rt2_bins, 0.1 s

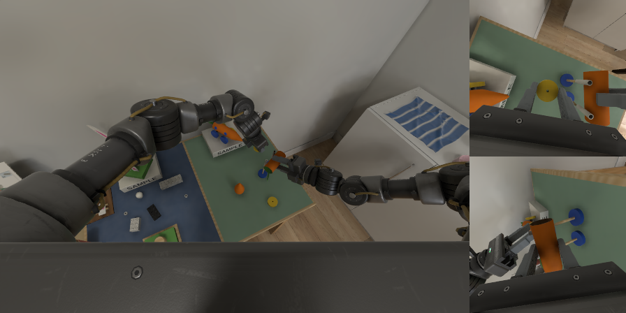R 497 -174 106, 59 69 -42, -27 -32 -91, 40. L 577 -104 113, 20 -29 -94, -83 -56 0, 40. Base. Head 0 58. Camera 119 -1 771, 52 0 -85, 0 -100 0

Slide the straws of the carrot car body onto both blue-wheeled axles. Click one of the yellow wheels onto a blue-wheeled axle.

0 128 128 127 126 130 128 165 128 128 128 128 128 128 181 128 128 128 128 128
